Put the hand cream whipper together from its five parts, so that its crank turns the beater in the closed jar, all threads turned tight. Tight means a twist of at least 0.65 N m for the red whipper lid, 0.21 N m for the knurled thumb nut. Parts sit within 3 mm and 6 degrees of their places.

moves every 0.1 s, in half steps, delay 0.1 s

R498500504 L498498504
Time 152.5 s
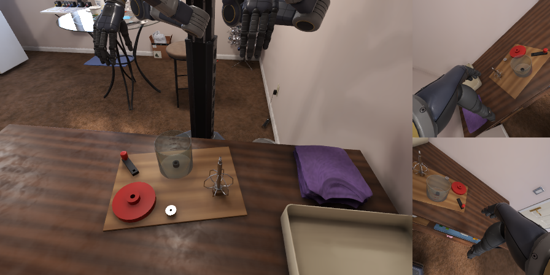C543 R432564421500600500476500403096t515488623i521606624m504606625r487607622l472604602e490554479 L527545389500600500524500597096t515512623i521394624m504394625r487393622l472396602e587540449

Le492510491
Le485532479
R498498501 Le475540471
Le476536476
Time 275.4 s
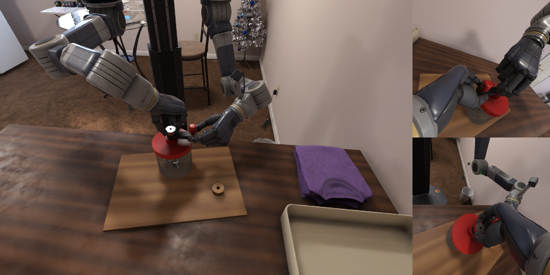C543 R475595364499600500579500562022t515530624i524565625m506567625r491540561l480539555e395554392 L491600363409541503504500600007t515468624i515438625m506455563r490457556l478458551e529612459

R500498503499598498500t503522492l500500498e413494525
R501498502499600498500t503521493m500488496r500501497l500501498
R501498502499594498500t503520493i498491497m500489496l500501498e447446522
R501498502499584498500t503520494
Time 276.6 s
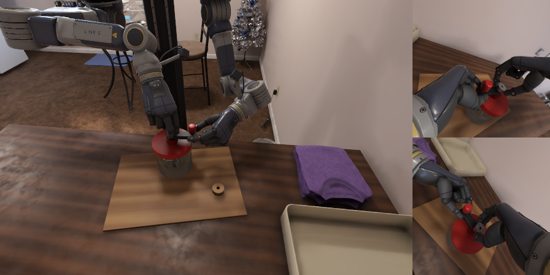C543 R475595364500600500533500406022t516529624i523565625m506566625r490543556l478542551e387537395 L491600363409541503504500600007t516468624i515438625m506455563r490457556l478458551e529612459

R499500498500602503500e607480487
R497498500500604503500e607494493 Lt503463482
R496500501500604500500i499493498m500493497e601494501
R494502502501602502500e595472513
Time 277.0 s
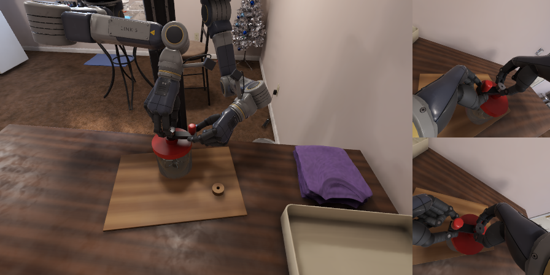C543 R475595363500600500447500415022t516528624i523565625m506565625r490543556l478542551e414534392 L491600363409541503504500600007t516468624i515438625m506455563r490457556l478458551e529612459

R494500502501588502500t501517495e581468518
R496498501500568500500e558480516
R496498501500540500500t501518495
hold
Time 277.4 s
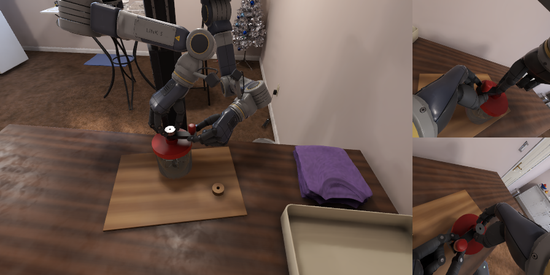C543 R475595364500600500410500456022t515528624i523564625m506566625r490543556l478542551e426529395 L491600363409541503504500600007t516468624i515438625m506455563r490457556l478458551e529612459

hold
R496500501502496499500t502515496i499495499m500494498
R496500501500490500500t501506498i500498499m500497499
R496498501500472500500t500499500i500501500m500501500
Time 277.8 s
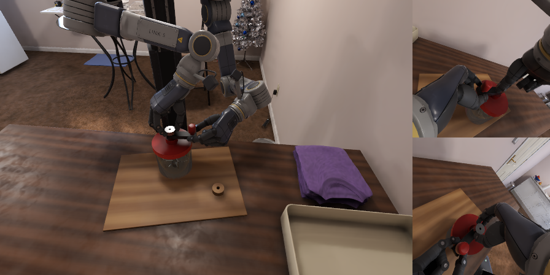C543 R475595364500600500409500460023t515528624i523564625m506566625r490543556l478542551e427529395 L491600363409541503504500600007t515468624i515438625m506455563r490457556l478458551e529612459

R497500500502450499500t500498500i500502500m500502500
R498500501502426499500t500498500i500504500m500504500e448472500
R497500503502406499500t499498500i500505500m500505500
R495500504503396500500t499496499i500505500m500505500r500498504l500499503
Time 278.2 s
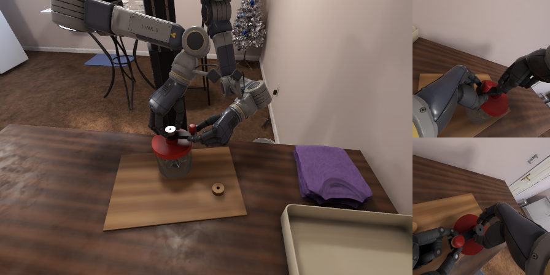C543 R475595363500600499428500431029t516524625i524566625m506568625r490543556l478542551e420525395 L491600363409541503504500600007t515468624i515439625m506455563r490457556l478458551e529612459

R498500504500396500500i500504500r500499503e397508499
R500498503500396500500r500498507l501498506
R500498503502396499500l500499503e397514512
R500498506502400499500t500501500r500500504l500500503
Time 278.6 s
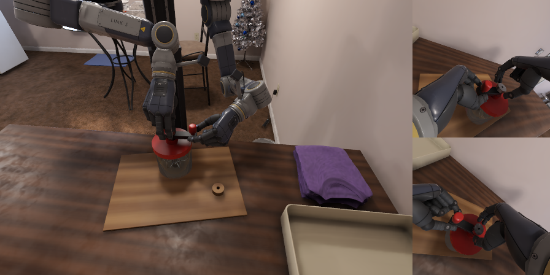C543 R475595363499600500497500400038t515520624i524572625m506573625r490541560l478540554e399525395 L491600363409541503504500600007t515468624i515439625m506455563r490457556l478458551e529612459

R500498506500406497500r500500502l500500502e419528517
R501498504500414497500r500500502
R500498503500422497500
R501498502500424497500l501500501
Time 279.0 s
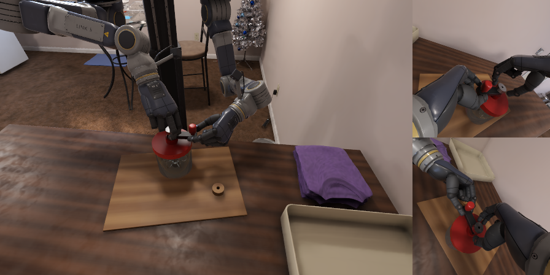C543 R475595364499600500563501422037t515521624i524572625m506573625r490541565l478540558e382530398 L491600363409541503504500600007t515468624i515438625m506455563r490457556l478458551e529612459

R501496502499426498500r500500501
R500496503499426498500
R498498501500422500500l500499501
R501500502500414500500
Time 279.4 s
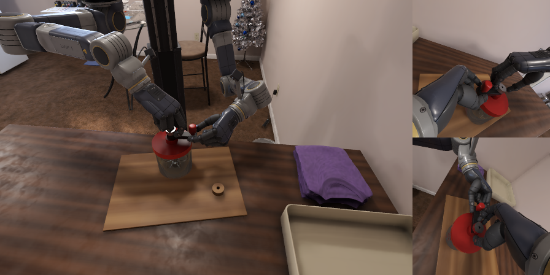C543 R475595364499600500597501476037t515521624i524572625m506573625r490541566l479540559e378547397 L491600363409541503504500600007t515468624i515438625m506455563r490457556l478458551e529612459

R501500502500408500500
R500500503500404500500e576518475
R501498504500402500500
R501496504499416498500
